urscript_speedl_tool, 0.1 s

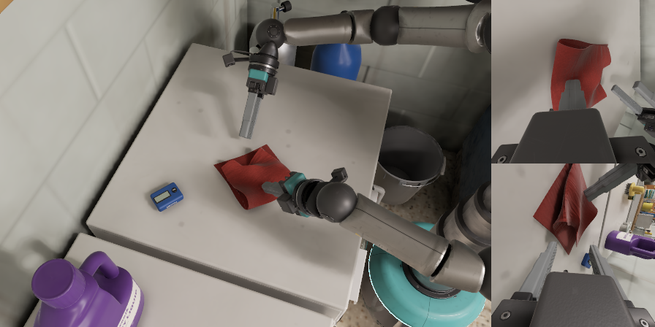R -3 776 583, -24 56 -79, -17 -83 -53, 50. L 45 810 458, -47 71 53, -47 -71 53, 0. Camera 1684, -1 84 54, 100 1 0

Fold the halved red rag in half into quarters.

speedl(in_tool([-0.025, -0.004, 0.065, 0.00, -0.10, 0.06]), a=5) # right
rq_move(156) # right
speedl(in_tool([0.000, 0.000, 0.000, 0.00, 0.00, 0.00]), a=5) # left
rq_move(255) # left
